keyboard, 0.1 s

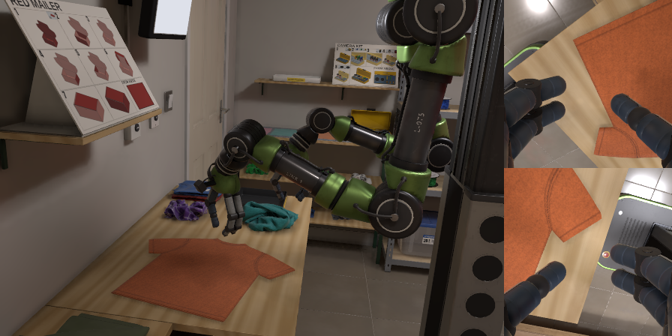R 132 434 1293, 0 100 0, 98 1 18, 37, tips 0 -27 146, 12 27 147, -12 27 147. L -53 433 1041, 0 100 0, -65 0 76, 37, tips 0 28 145, 12 -26 146, -12 -26 146. Base. Camera 678, 1 27 96, 100 -4 0

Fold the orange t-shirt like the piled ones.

R> f12 x1 L> f12 s1
